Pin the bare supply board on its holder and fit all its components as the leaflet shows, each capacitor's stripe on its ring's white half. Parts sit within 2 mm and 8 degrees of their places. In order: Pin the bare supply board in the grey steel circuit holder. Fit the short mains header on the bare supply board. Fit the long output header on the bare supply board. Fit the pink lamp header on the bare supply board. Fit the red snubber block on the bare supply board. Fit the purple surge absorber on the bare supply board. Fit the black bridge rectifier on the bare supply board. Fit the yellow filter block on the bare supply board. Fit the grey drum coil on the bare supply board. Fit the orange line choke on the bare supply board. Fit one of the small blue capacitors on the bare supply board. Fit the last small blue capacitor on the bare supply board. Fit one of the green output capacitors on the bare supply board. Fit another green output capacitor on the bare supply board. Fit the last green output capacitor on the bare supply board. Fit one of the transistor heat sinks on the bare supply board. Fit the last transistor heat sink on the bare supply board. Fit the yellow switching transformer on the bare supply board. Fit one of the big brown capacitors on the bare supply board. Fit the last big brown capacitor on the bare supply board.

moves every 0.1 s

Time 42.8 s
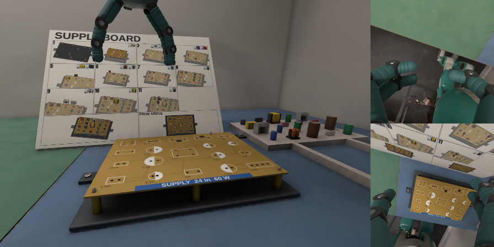C515 R479487335500600500587500550115t500433646i512565647m488565647e547437309 L412484251500600500589500546043t500531630i512471630m488471631e377427185 E489515

R545509504500491500500t500510500i500488500m500489500
R552512505500490500500t500507500i500488500m500488500
R555513505500489500500t500506500i500488500m500488500
R556513505500488500500t500505499i500488500m500488500
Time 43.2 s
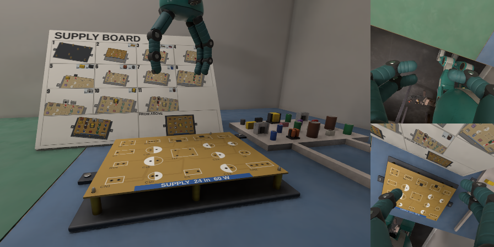C515 R499492336500600500579500562094t500441646i512553647m488553647e569440310 L412484251500600500589500546043t500531630i512471630m488471631e377427184 E489515

R556513504500489500500t500506499i500488500m500488500e552506490
R557513504500489500500t500508500i500488500m500488500e548504487
R556513505500489499500t500509500i500488500m500488500
R556514505500489499500t500510500i500488500m500488500
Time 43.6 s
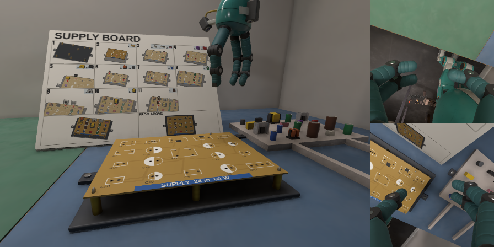C515 R527499339500600500565500576069t500451646i512537647m488537647e591443304 L412484251500600500589500546043t500531630i512471630m488471631e377427184 E489515

R556514504499488500500t500509500i500488500m500488500
R556513504499488500500t500509500i500488500m500488500
R557513505500489500500t500511500i500488500m500488500
R556513505500489500500t500512500i500488500m500488500e531501475
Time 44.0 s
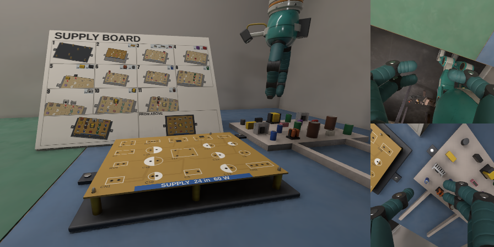C515 R552505341499600500551501586043t500463646i512524647m488523647e608447294 L412484251500600500589500546043t500531630i512471630m488471631e377427184 E489515

R556513504500489499500t500512500i500489500m500493500
R556513504501488499500t500512500i500495500m500494500
R556513504500488500500t500512500i500496500m500496500
R553513505500489500500t500512500
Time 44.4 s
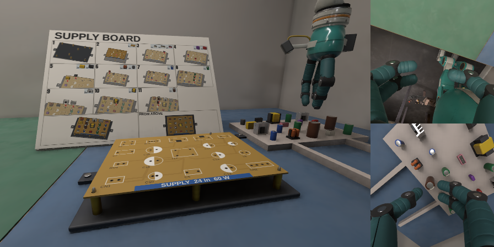C515 R577510343499600499535501594021t500478646i512516647m488516647e620448283 L412484251500600500589500546043t500531630i512471630m488471631e377427184 E489515

R547514504500491500500t500506498i500493498m500493498
R532515502500494500500t500503500i500499500m500499500
R517515501500496499500t500505499i500497499m500496499
R507510501t500512496i500493497m500493497
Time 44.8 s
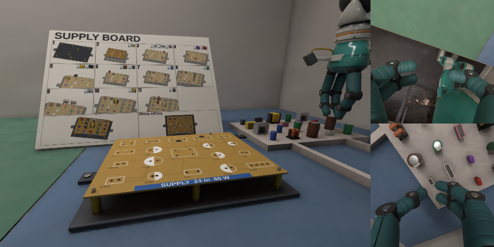C515 R589517344500600499527501596011t500484645i512512646m488512646e624449278 L412484251500600500589500546043t500531630i512471630m488471631e377427185 E489515

Rt500501500i500501500m500501500
Ri500504501m500504501
hold
R499500500i500503501
